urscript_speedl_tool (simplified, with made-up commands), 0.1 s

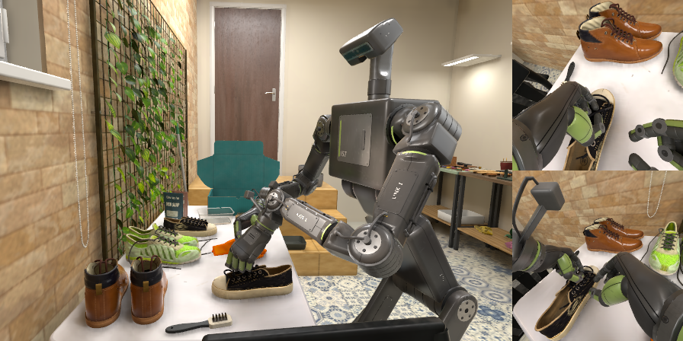R -16 357 941, 14 66 -73, -96 -8 -26, 4, tips 15 33 124, 16 60 125, 6 44 74, -10 40 66, -22 39 59. L -41 398 865, -13 91 39, 70 -19 68, 0, tips 17 -36 106, 18 -59 108, 6 -43 73, -10 -40 65, -21 -39 57. Base. Camera 467, 0 13 99, 100 -2 0

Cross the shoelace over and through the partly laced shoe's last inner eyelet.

right: speedl(in_tool([0.000, 0.000, 0.000, 0.00, 0.00, 0.00]), a=5)
right: rq_move(243)
right: set_thumb([0.000, 0.000, 0.000])
right: set_index([0.000, 0.000, 0.000])
right: set_middle([0.000, 0.000, 0.000])
right: set_ring([0.000, 0.000, 0.000])
right: set_little([0.000, 0.000, 0.000])
left: speedl(in_tool([-0.005, -0.004, 0.011, 0.00, 0.00, 0.00]), a=5)
left: rq_move(249)
left: set_thumb([0.000, 0.000, 0.000])
left: set_index([0.000, 0.000, 0.000])
left: set_middle([0.000, 0.000, 0.000])
left: set_ring([0.000, 0.000, 0.000])
left: set_little([0.000, 0.000, 0.000])
set_base([0.000, 0.000, 0.00])
